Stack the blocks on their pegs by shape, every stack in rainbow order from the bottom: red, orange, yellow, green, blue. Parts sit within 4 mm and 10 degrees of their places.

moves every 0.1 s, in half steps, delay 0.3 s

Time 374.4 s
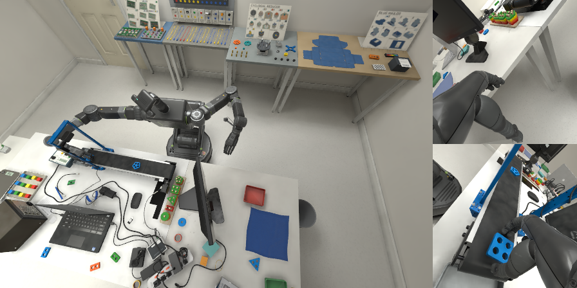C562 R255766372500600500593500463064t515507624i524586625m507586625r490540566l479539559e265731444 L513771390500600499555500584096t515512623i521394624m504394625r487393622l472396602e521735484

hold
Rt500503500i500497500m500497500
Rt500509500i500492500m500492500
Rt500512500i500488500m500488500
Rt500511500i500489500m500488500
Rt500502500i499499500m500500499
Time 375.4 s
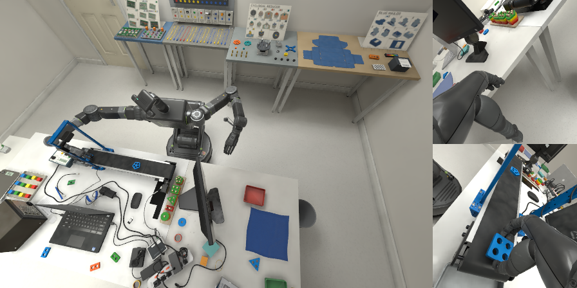C562 R255766372500600500593500463049t515514625i524578626m506579625r490540566l479539559e265731444 L513771390500600499555500584096t515512623i521394624m504394625r487393622l472396602e521735484

Rr500500497l501501498
Rt501516498r500500497l500500498
R502496501498500499500r500500497l500500498
hold
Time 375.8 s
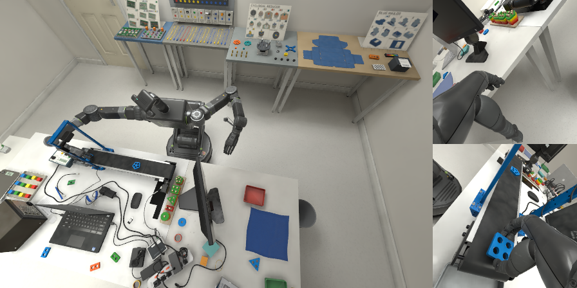C562 R255766372500600500593500463047t515516624i524578625m506578625r490540562l479540555e265731444 L513771390500600499555500584096t515512623i521394624m504394625r487393622l472396602e521735484

Rr500501497l500501498
R500484500
R501470498500502500500
R499464487499512502500m500493499r500501499l500501499
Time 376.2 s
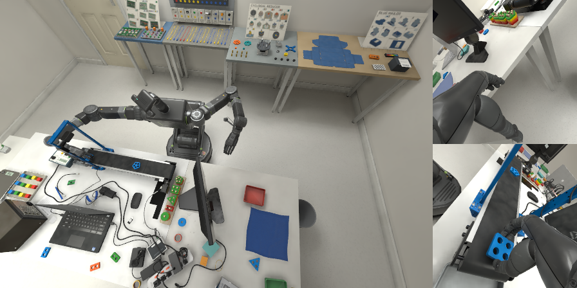C562 R255766372500600500593499463047t515515624i524578625m506578625r490540559l479540553e265731444 L513771390500600499555500584096t515512623i521394624m504394625r487393622l472396602e521735484

R497470475499522502500
R495478468500530500500
R493486467500534500500r499501499
R494490470500538500500
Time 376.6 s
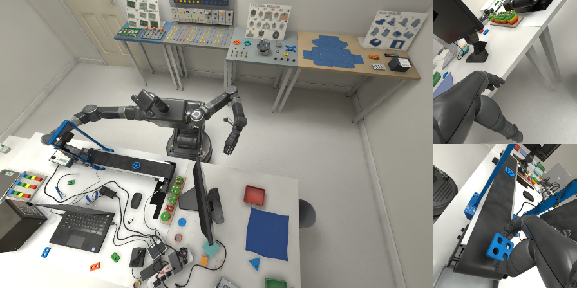C562 R254760370500600499590500456048t515515624i524578625m506578625r490541557l478541551e266729442 L513771390500600499555500584096t515512623i521394624m504394625r487393622l472396602e521735484

R495492473500538500500
R495492474500536500500
R495492473498536499500
R495494473498538499500
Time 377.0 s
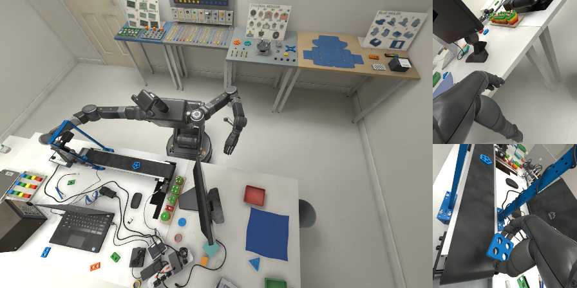C562 R253758363500600500575500433047t515515624i524578625m506578625r490542556l478542551e266728442 L513771390500600499555500584096t515512623i521394624m504394625r487393622l472396602e521735484

R494494472500538500500
R494494470499534502500
R496494471499528502500
R497496475500524500500
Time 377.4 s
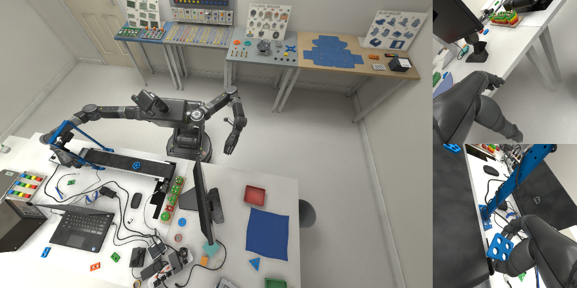C562 R251757357501600500553500415047t515515624i524578625m506578625r490542556l478542551e266728443 L513771390500600499555500584096t515512623i521394624m504394625r487393622l472396602e521735484

R498498478500518500500
R498498489
R500498496
R500498500497500501500
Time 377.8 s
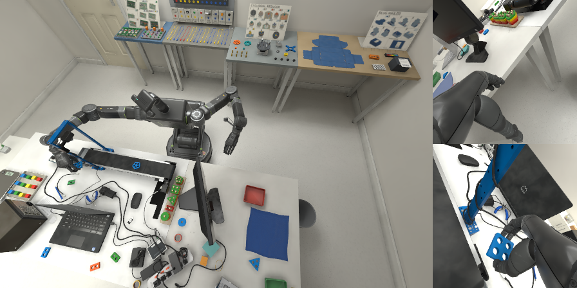C562 R250757351500600500537500407047t515515624i524578625m506578625r490542556l478542551e266726441 L513771390500600499555500584096t515512623i521394624m504394625r487393622l472396602e521735484

hold
R501496503
B499500500
B494503497
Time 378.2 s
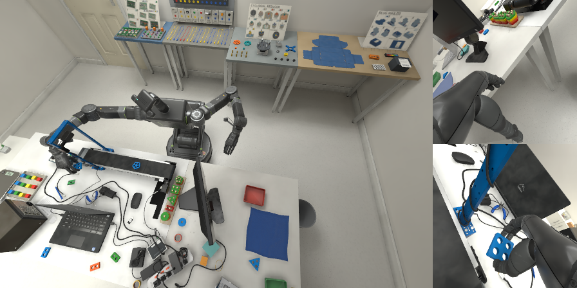C562 R250757350500600499536499407047t515515624i524578625m506578625r490542556l478542551e266726441 L513771390500600499555500584096t515512623i521394624m504394625r487393622l472396602e521735484

B483507493
R504494506500500500500 B470512488
R505490508 B459516484
B450520480
